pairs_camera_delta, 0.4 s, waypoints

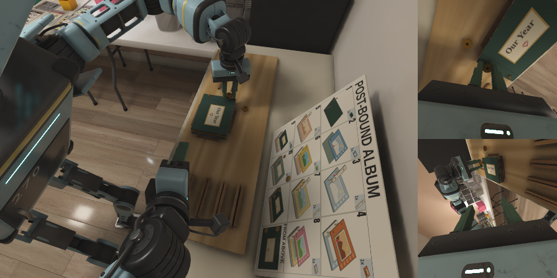R -53 46 481, 8 -51 86, -6 86 51, 60. L 68 -151 776, 2 58 82, -100 9 -3, 20. Camera 1436, -4 -58 -81

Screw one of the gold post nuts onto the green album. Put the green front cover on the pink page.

R: position x=+0 y=+0 z=+0 rotation rx=+0.0 ry=-0.1 rz=-0.1 | L: position x=+0 y=+4 z=+6 rotation rx=+0.0 ry=+0.0 rz=+0.0 grip=-20
